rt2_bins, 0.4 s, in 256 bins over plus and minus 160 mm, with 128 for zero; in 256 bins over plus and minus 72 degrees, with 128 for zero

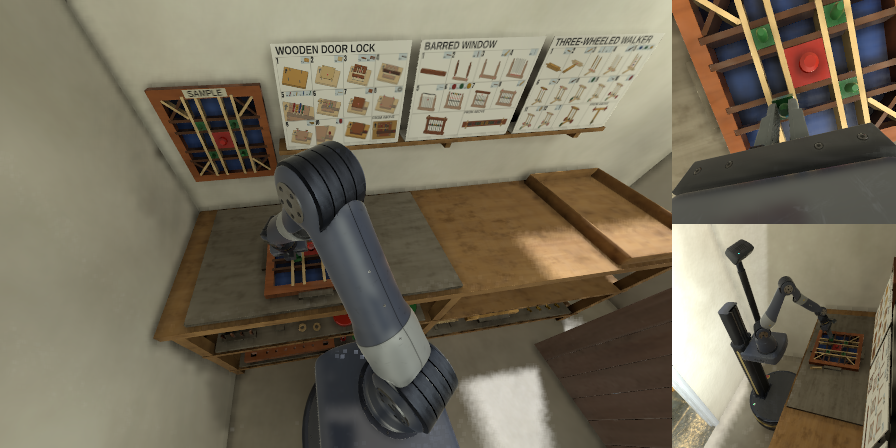R 494 217 103, 33 -11 -94, -1 -99 11, 14. Base. Head -8 48. Camera 18 143 769, 66 -10 -74, -15 -99 0

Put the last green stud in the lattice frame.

0 125 129 123 128 128 128 255 128 128 128 128 128
